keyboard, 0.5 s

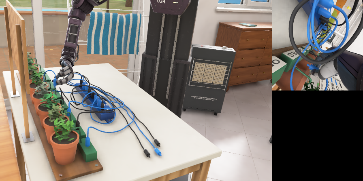R -296 440 1030, -52 28 -81, 84 2 -54, 10, tips 13 28 104, 20 50 106, 6 51 105, -8 35 51, -18 34 46. Base. Camera 536, 4 40 92, 100 -9 0

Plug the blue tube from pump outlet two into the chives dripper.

> f19 x10 thumb 0 1 0 middle -1 0 0 ring 0 0 1 little 0 0 2
